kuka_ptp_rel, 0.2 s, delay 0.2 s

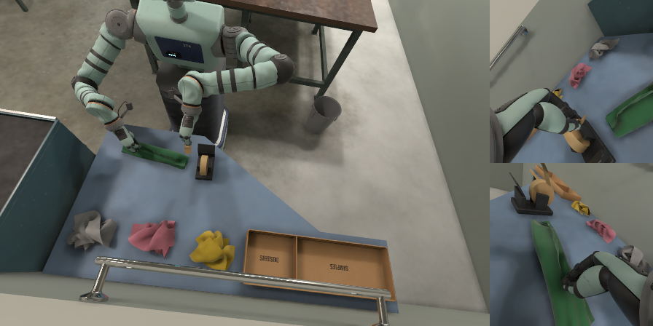R joints 55 42 -25 110 89 -100 59, 542 -105 32, -20 18 -96, 86 50 -9, 0, tips 12 38 103, 18 43 105, 3 42 104. L joints 119 67 -87 120 94 -88 111, 554 118 162, 2 -1 -100, -100 -1 -2, 0, tips 11 -35 105, 18 -42 105, 4 -41 106. Torso joints 118. Base. Camera 961 297 875, -44 5 -90, -12 99 11

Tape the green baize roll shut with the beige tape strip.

R: PTP_REL {A1 0.00, A2 0.01, A3 -0.01, A4 0.05, A5 0.00, A6 -0.02, A7 0.05}
R: GRIP(0.2)
L: PTP_REL {A1 -1.71, A2 -6.19, A3 -0.01, A4 -3.91, A5 -3.03, A6 1.44, A7 0.38}
